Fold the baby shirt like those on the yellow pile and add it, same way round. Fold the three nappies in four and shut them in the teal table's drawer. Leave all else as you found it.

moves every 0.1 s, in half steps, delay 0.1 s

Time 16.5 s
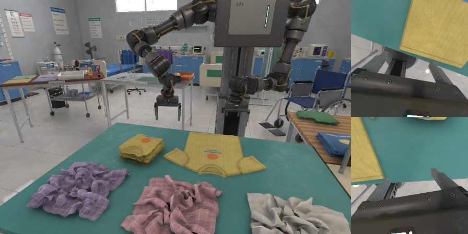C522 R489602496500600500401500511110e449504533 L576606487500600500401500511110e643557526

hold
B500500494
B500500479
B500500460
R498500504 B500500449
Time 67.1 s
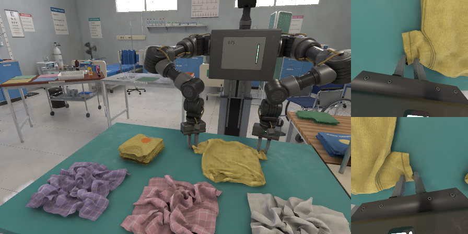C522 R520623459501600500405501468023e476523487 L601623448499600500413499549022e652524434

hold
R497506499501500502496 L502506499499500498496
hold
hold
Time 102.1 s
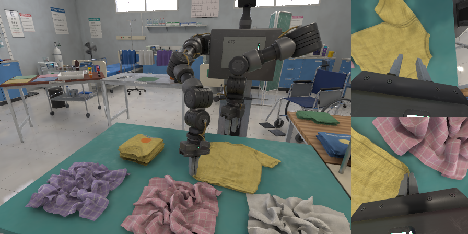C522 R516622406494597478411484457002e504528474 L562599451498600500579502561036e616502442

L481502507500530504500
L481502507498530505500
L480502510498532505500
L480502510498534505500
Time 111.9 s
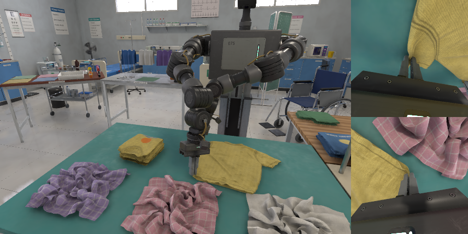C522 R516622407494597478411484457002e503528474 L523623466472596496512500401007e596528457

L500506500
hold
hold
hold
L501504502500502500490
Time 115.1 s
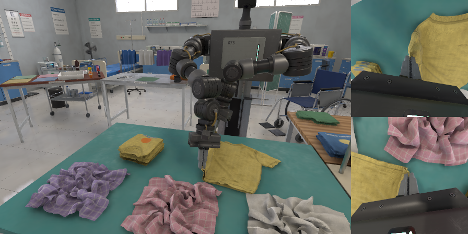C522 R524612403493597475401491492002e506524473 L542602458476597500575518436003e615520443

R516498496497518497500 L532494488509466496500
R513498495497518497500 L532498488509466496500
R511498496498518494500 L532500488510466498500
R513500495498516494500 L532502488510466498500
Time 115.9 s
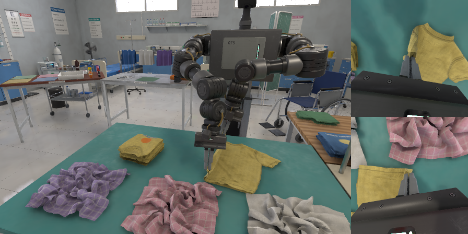C522 R529612401492596473401496514002e509526472 L554602453480598502595520476003e625520439

R513504495496516495500 L529508486509468496500
R510504494496516495500 L528512489507470497500
R511506496496516495500 L528514489507468497500
R511506496499514496500 L526516490507470497500
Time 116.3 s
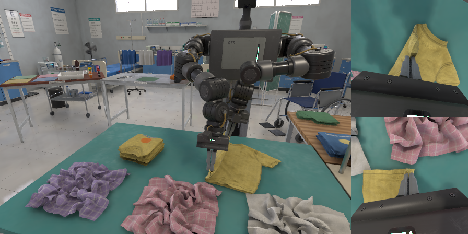C522 R532613401492596472403499525002e511527472 L559604450481598503598519497003e630522438

R512508497499514496500 L526516490507472497500
R511508496499514496500 L524518490506474498500
R509508496497512497500 L524518490506474498500
R509510496497512497500 L520522492506476498500
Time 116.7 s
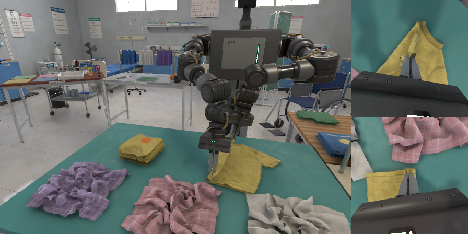C522 R534614400492596472406502533002e514529472 L564607448482598503597518515003e634525437

R508510499497510497500 L520522490506476498500
R507510497499510496500 L519524493504478499500
R507512497499510498500 L519528493504480499500
R507514497499510498500 L517532493504482499500
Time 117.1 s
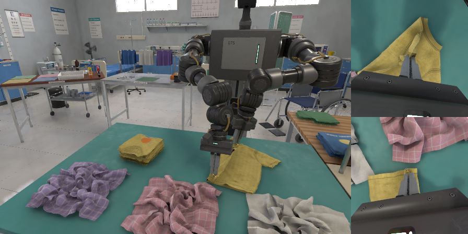C522 R535616399492595471408505539002e515531472 L568611447482598504594516530003e638528437

R507516497497510499500 L517534493504482499500
R506514498497508497500 L513530495504484499500
R504510499 L509524496503488497500
R502504499 L506514498
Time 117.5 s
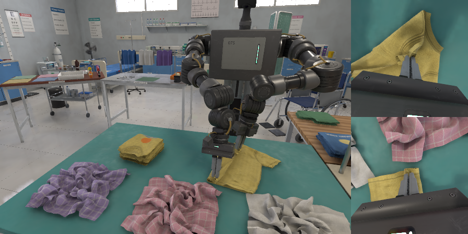C522 R537619399492595470411506544002e518533472 L571617446483598505590514540003e640533437

R500502500500502500500 L503506501
hold
hold
hold
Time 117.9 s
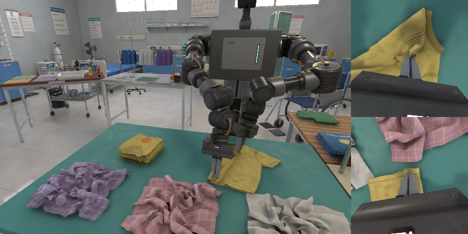C522 R537619399492595470411506545002e518534472 L571618445484599505590513542003e640534437

R498496501500498500500 L494490502501502502500
R496492501501496502500 L489480504499506503500
R493486503501492502500 L483468507499512503500
R490482506503490503500 L478462511496516501500
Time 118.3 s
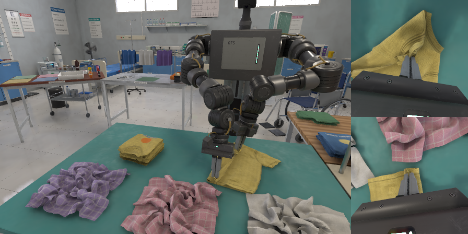C522 R536619399491595470410506544002e518533472 L570616446483598505591514540003e640533437

R487480505503488503500 L475456512497520503500
R485480506503488503500 L471456514497522503500
R485484506501486504500e478480500 L468458512497524503500
R485484506501484504500 L467462513497526503500
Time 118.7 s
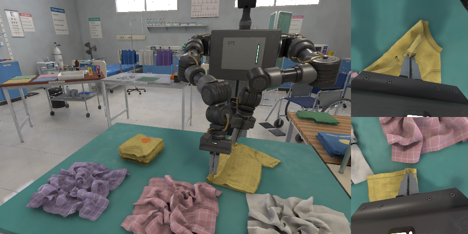C522 R534615400492595471407503537002e515531472 L565608448481598505595517527003e637528437

R485486506501484504500 L467470515495526504500
R484490508503486503500 L467478513495528504500
R486496508504486505500 L467488515495530504500
R483498507502486506500 L468492512493530505500e474486506
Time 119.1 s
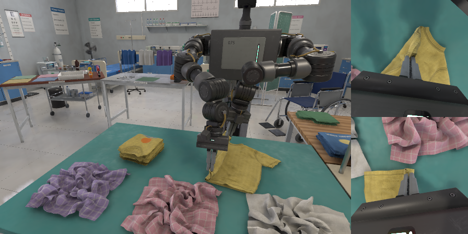C522 R531613401493596472404501527002e511528472 L559603451480598506598519510003e632524437

R483500507502484506500 L467496513491532506500e472484507
R483500507501484504500 L467496513491536506500
R483500507503484503500 L464498517491540504500
R483500507501484504500 L464498517489540504500
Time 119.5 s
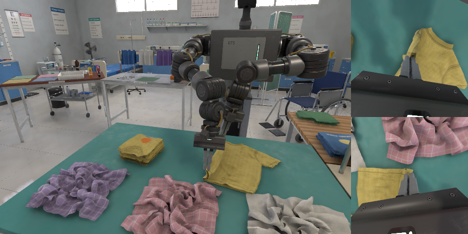C522 R528613402492596472402497517002e508527473 L553602453478598505597522487003e626521439

R484500508502484506500 L463498515487540505500
R484500508502482506500 L465498514488540507500
R486498508504484505500 L467498515489538504500
R483500507503484503500 L467500515489534504500
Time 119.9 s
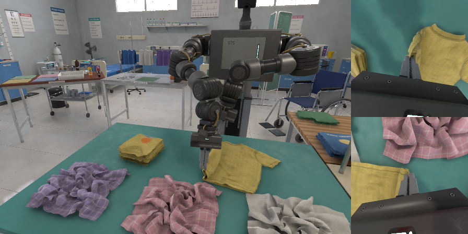C522 R525613404492596473400494507002e505526473 L546602456477597504589523461003e620519441

R485502506501486504500 L465504516491532504500
R483504507501486504500 L467508513491532504500
R485508506501488504500 L465516516491534504500
R485510506503488503500 L465522516489534504500
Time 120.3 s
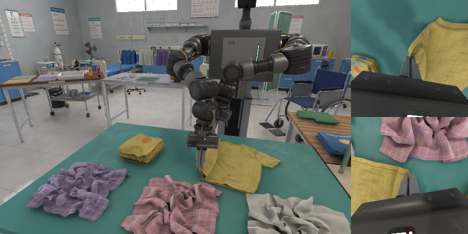C522 R522613405493596474400492498002e502525474 L540603458475597503578522442003e614519443

R487514505503486503500 L465528516488532503500
R487514505501486504500 L465530516488530503500
R488516507501488502500 L469530514490528502500
R488516507501492502500 L473528513493524503500
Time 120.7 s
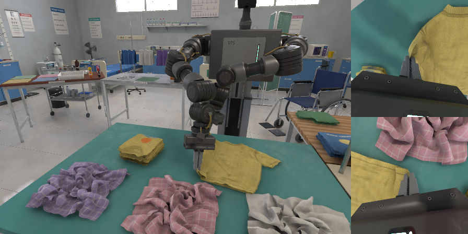C522 R520616406493596475401490489002e501526475 L533608461474597501564518426003e608520447

R491512506501492502500 L480524508493518503500
R494510502 L485518506494514502500
R498504501501496502500
hold
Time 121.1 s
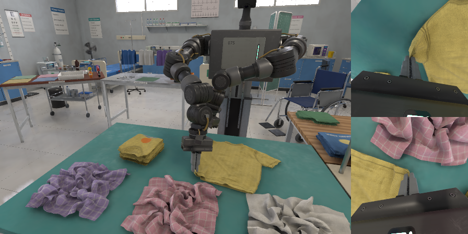C522 R518618407493596475402489485002e500527475 L529613463473596500555516418003e604523450

L500500500
L500500500
hold
R502498499 L503496501
R502494499499502503500 L506490500501498502500
R506488498500504506500 L509482496503496503500
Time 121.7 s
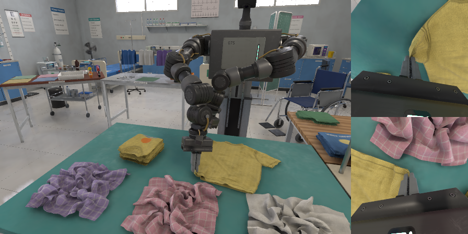C522 R518618407493597475402489485002e500527475 L529613463473596500555516418003e603523451

R507484497499506509500 L515474494506492504500
R511482496500508511500 L519470493507490506500
R509480496500510511500 L520468492507490506500
R511480496500510511500 L520472492507490508500
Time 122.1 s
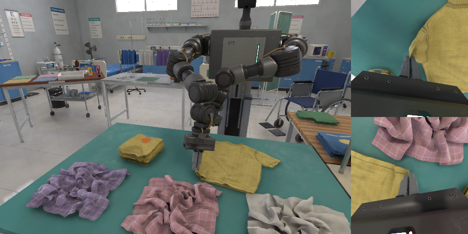C522 R519616406487596475402484488002e503526474 L532608462470596502558519421003e608521447

R509482494498510512500 L520476492509488507500
R510488494498508512500 L522480491509488507500
R511490496499510509500 L522484491509486507500
R511492496499510509500 L520486492511486506500
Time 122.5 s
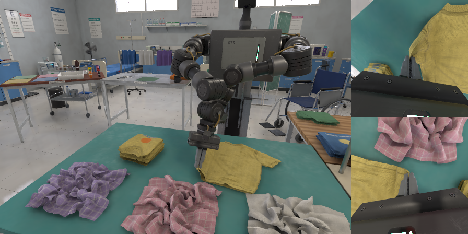C522 R521613405479595475403477495002e509524472 L535604461466594504563526427003e616520443

R509492496499512509500 L520490492513486506500
R511494496499510509500 L522490491513486506500
R511494496498512507500 L524492490514484507500
R511494496497512508500 L524492490514482507500
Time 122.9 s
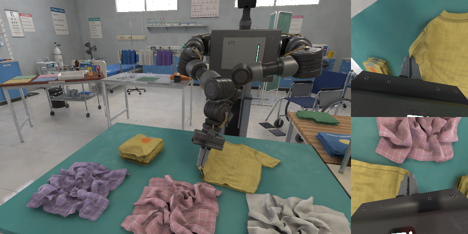C522 R523611404473593477404472501002e516525470 L539602459462592508568533435003e623522440

R511496496497512508500 L522494491516482507500
R511498496498512507500 L522494491515484505500
R510498494498512507500 L522496491513484506500
R510498494498512505500 L522498491512484504500
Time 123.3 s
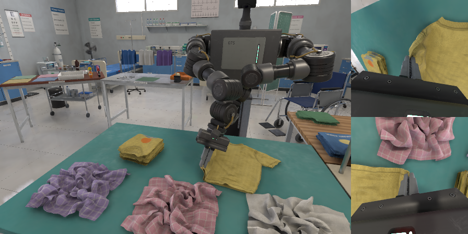C522 R525611403467592477406468509002e524525470 L544600457457590511573542446003e632524437

R511500496498510507500 L522500491512482504500
R509502496498512507500 L524504490512482504500
R512504497498512507500 L524506490512480504500
R522494480491508506500 L526508490512482504500e542514496
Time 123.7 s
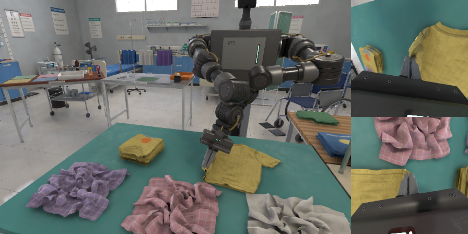C522 R527611402462590479408465516002e534527470 L548600455453587513577547458003e640527436

R523490472489506504500e566514510 L524508490512482504500e539512500
R512500493496508506500e551510510 L522508491510484505500
R498516516503514507500e519510505 L520510492510484505500
R498520516505514507500e496510501 L520510492512484502500
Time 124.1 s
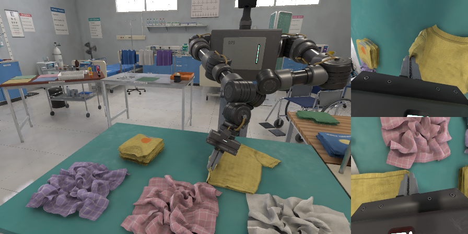C522 R531610399458588477410463522002e547530471 L553602453450585514580552471003e647530435

R504508500500510506500e491506499 L519510493512484502500
R507502497498508505500e498506501 L519510493510486503500
R507500497497506503500e503504501 L515508494507490502500
R506502500497506503500e501506502 L511506496506492500500
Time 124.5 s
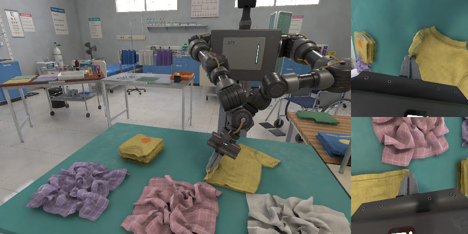C522 R531612401453586482413459528002e547531472 L556604452447583515581555482003e653533436

L504502499
R500502500
R500500500500500500500
hold
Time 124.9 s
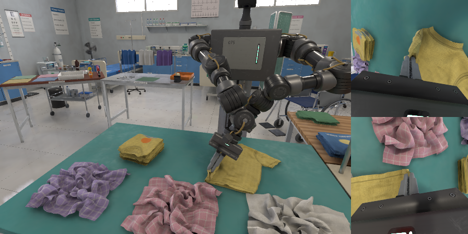C522 R532613401452586482415458531002e547532472 L558605451446583515582555487003e655534436

hold
hold
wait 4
R502500499499500498500 L504502499502498499500
R504502499e485508500 L509506496503494501500
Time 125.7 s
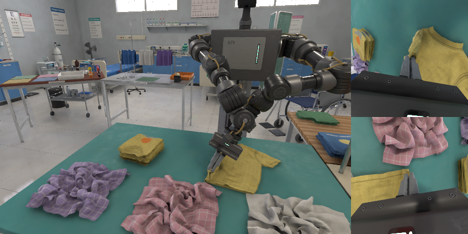C522 R532613401452586482415458531002e547532472 L558605451446583515582555486003e655534436

R504504499497502497500e478512500 L513510495504492500500
R506506498496502495500e475516501 L517512493506490500500
R507508497493502494500e477514501 L518512491507488497500
R508510499495502493500e477516501 L520516492507488497500
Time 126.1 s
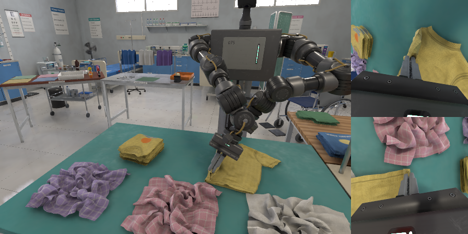C522 R532613400453586481414460532002e544534472 L560606450446583515583556491003e657535436

R507508497493502494500e475516501 L520516492507488497500
R507508497495502493500e475518503 L520518492510488498500
R509506496493502494500e480514504 L518514491510486498500
R508508499495502493500e484514504 L518516491507488497500
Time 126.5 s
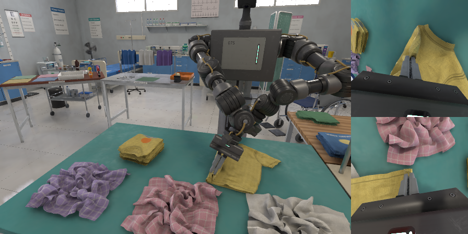C522 R534615400457587478413465534002e539537472 L563609449446583515584554500003e661537437

R508508499495502493500 L517516493507488497500
R507508497495502493500 L517516493507488497500
R506508498493502494500 L515516494507488495500
R506508498493502494500 L514516492507488495500
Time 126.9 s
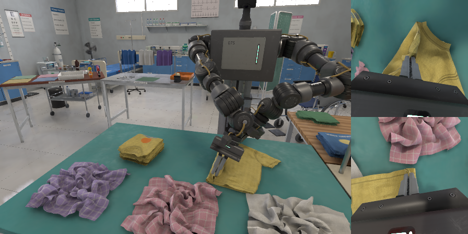C522 R536616399460589476412470536002e537539473 L567612447446583515584553510003e664540438

R506510498495500493500 L515518494506488493500
R507510497495500493500 L514518492506488493500
R507510497495502493500 L515518494506488493500
R506508500495502493500 L514518492506488493500
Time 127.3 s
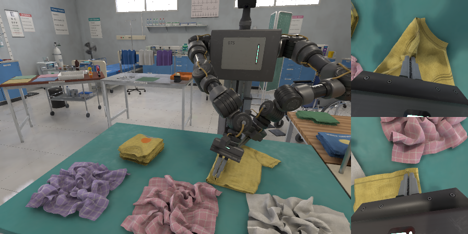C522 R537618399464589473411475537002e533541473 L569615446448584514585549518003e665541438

R506506498496502495500 L513516495506488493500
R504506499496500495500 L510512494504490494500
R504506499 L507510497502494495500
L506506498500496496500
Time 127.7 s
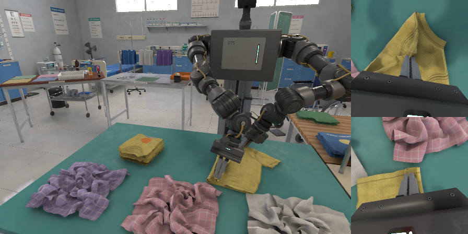C522 R538619398466590471410479539002e531543474 L572618445451586514585545526003e665542439

R502502499499502498500 L502504499501498497500
hold
hold
hold
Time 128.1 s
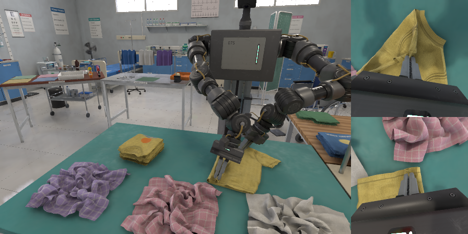C522 R538620398467590471410480540002e531544474 L572619444452587513586543528003e665542439

R498496501500498500500 L494492502500502500500
R494492502 L491484506498504501500
R491488504502496499500 L484474508496508501500
R489486504504496499500 L480470510494510500500
R487484505504494499500 L476468510492514501500
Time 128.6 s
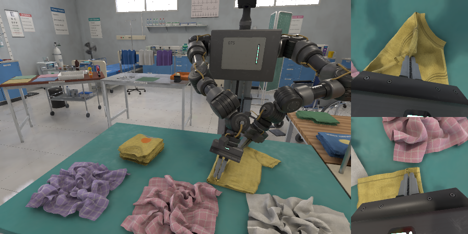C522 R537619398468590470410480538002e529544474 L571617445452587514586544525003e664541438

R485482506504492500500 L475468512490516502500
R483484507506492500500 L471468514491518504500
R483486507506492498500 L469470514489520504500
R481490507506492498500 L469476514488522503500
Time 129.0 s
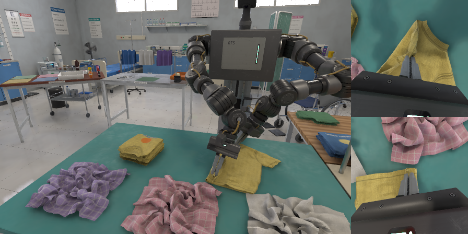C522 R535616399469591472408479533002e526542474 L566611447452587513587546514003e660537437

R481494507504490499500 L468482512488522503500
R483496507503490497500 L465488516487524499500
R480498508505488496500 L465490516484528498500
R481498507505486496500 L464490517481532497500
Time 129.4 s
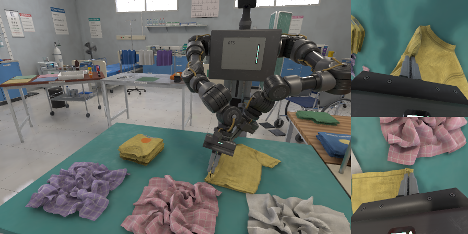C522 R532615401472592473406480527002e521542474 L560607450453587513588548498003e653534436

R480498508505484496500 L462492517479534495500
R480498510502484495500 L462492517478536494500
R478498511504484494500 L459494516480536493500
R480498510503486497500 L460494518482534492500e426464510
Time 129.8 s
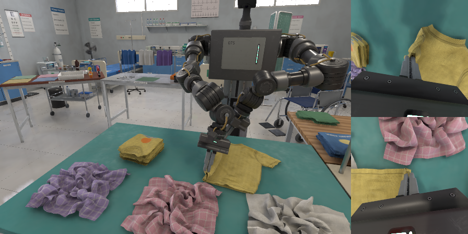C522 R528614402477594473403482518002e514543476 L553606453458590512586544473003e642530436

R481500507503486497500 L462498517484532493500
R483502507504486499500 L464500517486528497500
R481504507504488500500 L464506517487526499500
R483508507503488501500 L460512518485524500500
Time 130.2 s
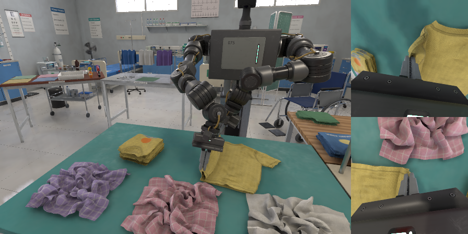C522 R524614404482595473402484508002e509543477 L546605456464593510580536452003e629525438

R483512507503488501500 L458520519485524500500
R484518508503488501500 L458524519486524501500
R486518508503488501500 L460528518487522501500
R487518505503490501500 L465526516487518501500
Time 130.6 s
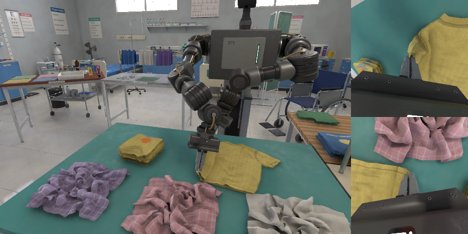C522 R521616405483595473402483500002e506544478 L538609459466594507571531437003e619525442

R489514504503492501500 L473524513489514500500
R493510503 L481516507492510501500
R496506501 L491508504
R502500499501500502500 L502498499501500502500
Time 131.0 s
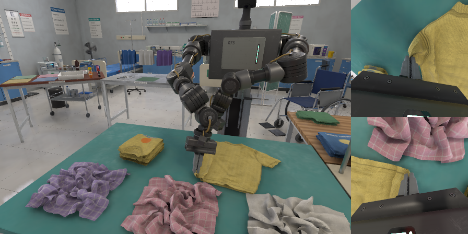C522 R519619406484595474402482495002e504545479 L533613462466594504564526428003e613526446

R506496498500504504500 L512492497505494502500
R509490496500508504500 L519486493510490505500
R509488496500510506500 L526482490513486506500
R511486496498510507500 L528480489515484505500
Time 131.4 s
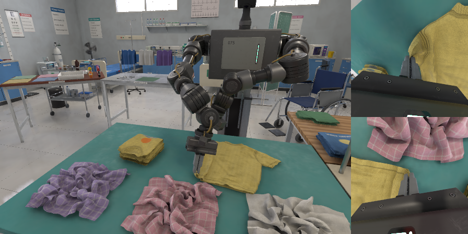C522 R519619406482595474402480497002e506545479 L534612461464593505566529430003e615527444

R513488495499512509500 L532480488515484505500
R513490495498512507500 L532482488515482505500
R513492495498512507500 L532486488513482506500
R511494496498510505500 L528492489513482506500
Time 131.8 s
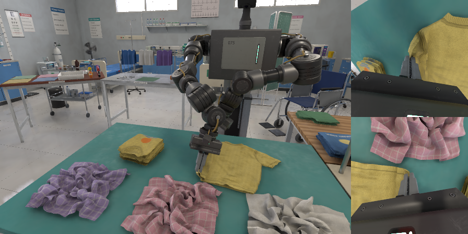C522 R522617405475594475403476505002e511543476 L539608459460591510571538441003e625527440

R511498496498510505500 L526498490510484505500
R509500494498510505500 L524502490510484505500
R509500496496510506500 L524504490510482505500
R511500496495510504500 L526504490513480506500
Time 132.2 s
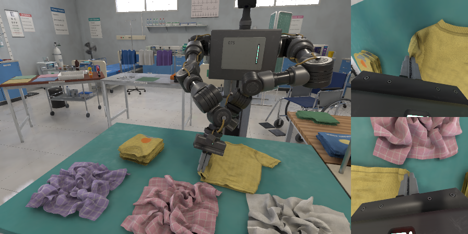C522 R524616404471593476405473511002e516542475 L545608457456589512576544452003e633530438

R511500496495510504500 L526506490512480504500
R511500496497510503500 L526506490512482504500
R511500496497508503500 L524506490512484504500
R507500497497506503500 L522506491510484505500
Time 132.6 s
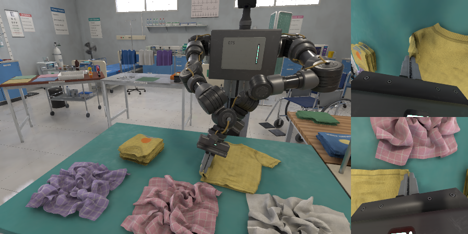C522 R526616403467591476406471518002e520542474 L549609455452587513580549465003e641533437

R509500496497506503500 L519506493510486503500
R506500498496506501500 L515504494507490502500
R504500499496504501500 L509504496505492502500
R500500500498502501500
